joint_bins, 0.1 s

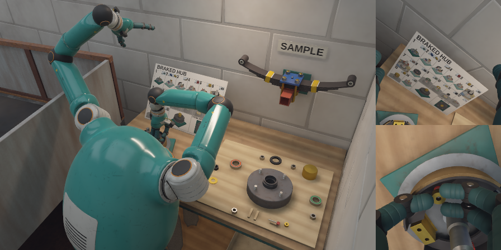R joints 118 11 -80 91 -82 82 96, 319 165 88, 0 0 -100, -99 -14 0, 6, tips 0 -14 130, 12 9 131, -12 9 130. L joints 143 99 -64 116 -90 106 2, 410 352 508, 76 21 -61, 54 -72 43, 126, tips 0 75 145, 12 -74 147, -12 -74 147. Torso joints 449. Base. Camera -410 -679 1010, 58 54 -61, 66 -75 -4

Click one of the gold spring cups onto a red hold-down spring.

128 127 128 127 128 128 128 4 128 128 128 128 127 128 128 128 128 128 128 128 128 128 128 128 255 128 128 128 128 128 128 128 128 128 128 128 128 128
